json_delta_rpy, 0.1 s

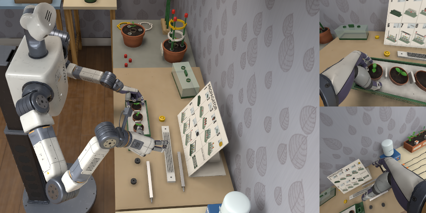R 543 -328 1244, 29 77 -57, 86 -47 -19, 96, tips 15 -12 123, 24 105 124, 6 106 125, -10 40 66, -21 39 60. L 454 218 852, 33 -42 -84, -80 -60 -1, 49, tips 15 -3 125, 15 -90 126, 6 -43 71, -10 -41 61, -22 -39 55. Camera 522 -1214 2295, 3 71 -71, 100 2 7

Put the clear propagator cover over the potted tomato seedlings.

{"left": {"position": {"x": 1.2, "y": 0.4, "z": 7.3}, "middle": {"middle_x": 0.0, "middle_y": 0.0, "middle_z": 1.0}}}
